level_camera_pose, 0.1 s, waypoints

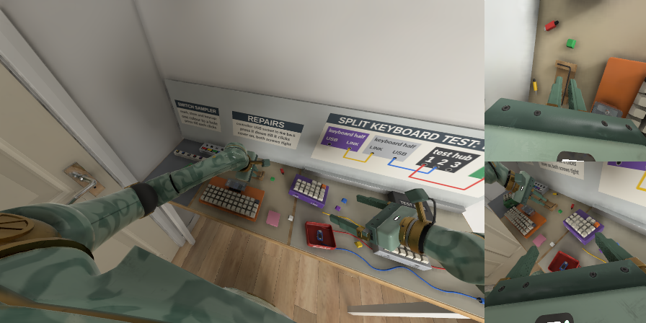R 301 425 213, -42 58 70, 86 0 51, 110. L 53 545 444, 38 85 38, -31 50 -81, 13. Base. Head 21 47. Camera 598, 0 73 68, 100 0 0
R575606303458558570586500551110 L513636361538585538469550419013 B500500500 E500500

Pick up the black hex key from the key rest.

L513637361
